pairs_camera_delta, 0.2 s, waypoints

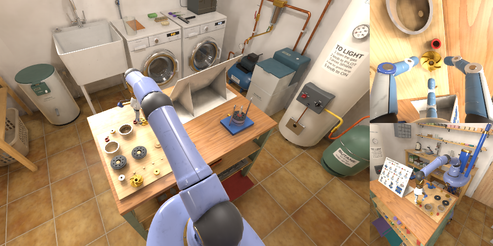R -225 -32 969, -1 67 74, 16 -73 66, 60, tips 0 -38 147, 32 19 147, -33 19 146. Base. Head -29 49. Camera 754, 0 -66 -75

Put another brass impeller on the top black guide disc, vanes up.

position x=-1 y=+2 z=+3 rotation rx=+0.3 ry=-0.1 rz=+0.1 grip=+1 thumb thumb_x=+0 thumb_y=+0 thumb_z=+0 index index_x=-1 index_y=-1 index_z=+0 middle middle_x=+0 middle_y=+0 middle_z=+0
